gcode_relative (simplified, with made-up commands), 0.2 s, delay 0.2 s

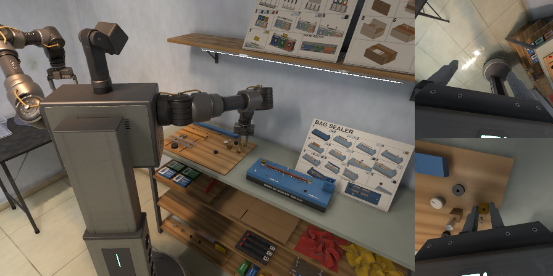R 460 -574 49, 0 0 -100, -28 -96 0, 25. L 535 381 358, 0 0 -100, 0 -100 0, 110. Base. Camera -819 -331 864, 86 -2 -52, -3 -100 -1

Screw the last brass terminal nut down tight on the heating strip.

T1 G91 G1 X-32.9 Y-22.7 Z5.8 A-0.1 B-0.2 C7.9 S17.9
